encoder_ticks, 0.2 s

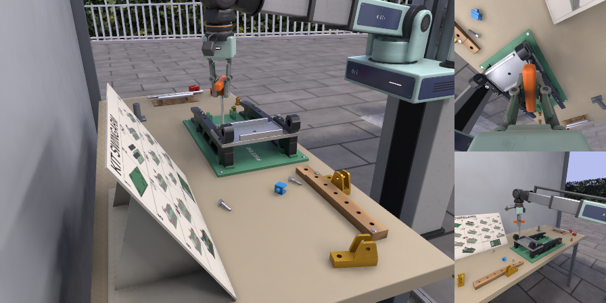R joints -15 98 141 141 -1 -99 -45, 758 182 1012, -1 -2 -100, 86 -51 0, 16. Torso joints 642. Base. Camera 1010 989 1237, -28 -86 -43, -95 32 -3
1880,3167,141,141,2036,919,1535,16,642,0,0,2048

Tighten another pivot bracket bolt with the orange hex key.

1884,3166,142,142,2043,916,1913,0,641,0,0,2048
